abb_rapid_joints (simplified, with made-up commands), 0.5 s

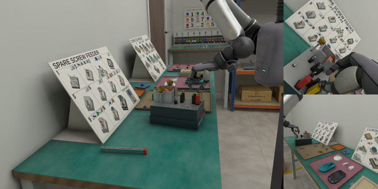R joints 137 2 63 130 -95 -90 150, 376 21 128, 27 -13 -95, 82 -49 30, 7, tips 13 25 105, 13 54 105, 6 36 62, -8 34 55. Torso joints 690. Base. Camera 614 802 369, -6 -95 -30, -99 8 -6
MoveAbsJ [136.6,1.6,63.2,129.6,-95.3,-90.1,150.0], v10, fine, tool0;
g_MoveTo 7.2;
Set_thumb [13.0,25.1,105.0];
Set_index [13.1,53.6,105.1];
Set_middle [5.6,36.2,62.3];
Set_ring [-8.2,33.6,55.0];
Set_torso [690.3];
Set_base [0.0,0.0,0.0];

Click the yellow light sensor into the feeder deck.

MoveAbsJ [136.1,1.0,62.5,129.6,-96.0,-89.7,150.8], v10, fine, tool0;
g_MoveTo 6.5;
Set_thumb [12.9,25.9,104.0];
Set_index [13.0,53.6,105.1];
Set_middle [5.6,36.3,62.4];
Set_ring [-8.2,33.6,55.1];
